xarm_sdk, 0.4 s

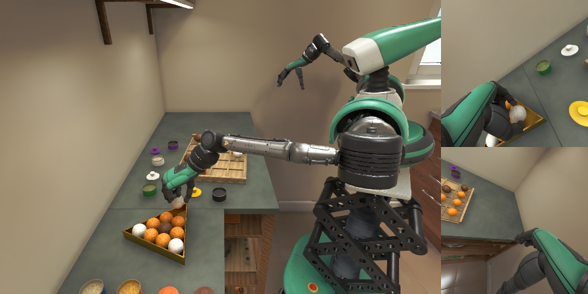R 421 -209 250, 0 0 -100, 100 0 0, 96, tips 15 -12 123, 21 106 124, 4 106 125, -13 107 122, -28 104 102. L 473 575 79, 4 3 -100, -79 -61 -5, 18, tips 15 -23 124, 15 -70 125, 6 -43 69, -10 -41 61, -21 -40 56. Camera 70 963 544, 48 -74 -47, -84 -54 -1
right.set_servo_cartesian([420.8, -209.4, 250.2, -179.9, 0.0, 90.0])
right.set_gripper_position(850)
right.move_thumb(14.9, -12.0, 123.1)
right.move_index(21.1, 105.6, 124.2)
right.move_middle(3.9, 106.3, 125.3)
right.move_ring(-12.5, 106.7, 121.6)
right.move_little(-28.1, 104.3, 102.2)
left.set_servo_cartesian([473.4, 574.8, 78.5, -177.3, -0.2, -52.3])
left.set_gripper_position(163)
left.move_thumb(14.7, -23.2, 124.2)
left.move_index(15.3, -70.0, 125.2)
left.move_middle(6.2, -43.3, 69.0)
left.move_ring(-9.6, -41.0, 60.8)
left.move_little(-21.1, -40.1, 55.6)

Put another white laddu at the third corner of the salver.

right.set_servo_cartesian([420.7, -209.2, 250.4, -179.9, 0.0, 90.0])
left.set_servo_cartesian([473.6, 574.9, 54.9, -177.2, -0.2, -52.3])
left.set_gripper_position(30)
left.move_thumb(16.7, -27.2, 123.2)
left.move_index(15.1, -66.1, 124.8)
left.move_middle(6.1, -43.8, 68.5)
left.move_ring(-9.7, -40.8, 60.9)
left.move_little(-21.1, -40.1, 54.6)
